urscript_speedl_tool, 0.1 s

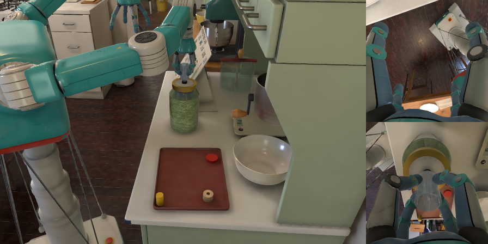R 6 429 1011, 1 100 -1, 66 -1 -75, 26, tips 0 -18 122, 20 0 122, 0 21 123, -20 0 122. L -198 299 1140, 0 100 0, 43 0 -90, 126, tips 0 73 123, 73 0 123, 0 -73 123, -73 0 123. Base. Camera 1530, 0 54 84, 100 0 0

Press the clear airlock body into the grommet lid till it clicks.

speedl(in_tool([0.000, 0.000, 0.000, 0.00, 0.00, 0.00]), a=5) # right
rq_move(210) # right
set_thumb([0.000, -0.086, 0.041]) # right
set_index([0.111, 0.000, 0.056]) # right
set_middle([0.000, 0.121, 0.060]) # right
set_ring([-0.116, 0.000, 0.061]) # right
speedl(in_tool([0.000, 0.000, 0.000, 0.00, 0.00, 0.00]), a=5) # left
rq_move(0) # left
set_thumb([0.000, 0.000, 0.000]) # left
set_index([0.000, 0.000, 0.000]) # left
set_middle([0.000, 0.000, 0.000]) # left
set_ring([0.000, 0.000, 0.000]) # left
set_base([0.000, 0.000, 0.00])
